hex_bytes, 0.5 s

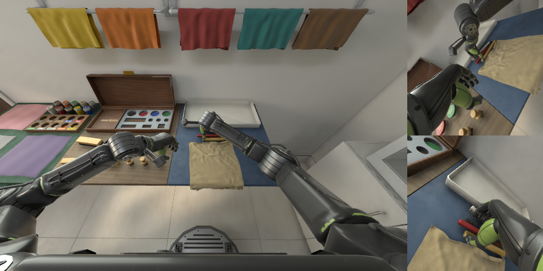R 4 575 516, 0 100 0, 1 0 100, 51, tips 15 14 124, 21 80 125, 5 80 125, -13 80 122, -28 83 109. L -138 481 321, 5 99 9, -51 11 -85, 30, tips 15 -24 124, 21 -69 125, 4 -69 126, -13 -70 121, -28 -72 109. Base. Head 0 49. Camera 1404, 0 75 66, 100 0 0

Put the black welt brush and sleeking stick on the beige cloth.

7EF8B18038008008007788008008008008008007F37FB7FF800800800800800800800800800800800800AEC800800800800800800800800800800800800800800800800800800800800
